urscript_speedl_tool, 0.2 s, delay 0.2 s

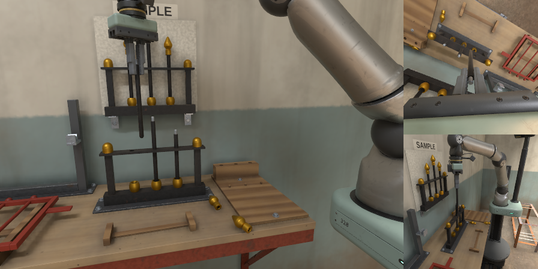R -165 -50 606, 1 100 0, -73 0 -69, 11. Base. Camera 312, 0 19 98, 100 1 0

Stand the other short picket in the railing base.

speedl(in_tool([-0.018, 0.008, 0.086, 0.00, 0.00, 0.00]), a=5)
rq_move(255)
set_base([0.000, 0.000, 0.00])
